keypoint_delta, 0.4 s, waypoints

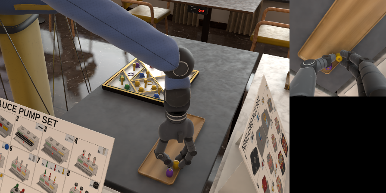R 117 706 722, 6 100 1, 98 -6 21, 11, tips 0 -17 176, 15 15 178, -15 18 178. Base. Camera 737, 1 53 85, 100 -2 0

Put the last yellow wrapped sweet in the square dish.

R500472500509500502487501498t500508497i500495498m500493498 B500500499
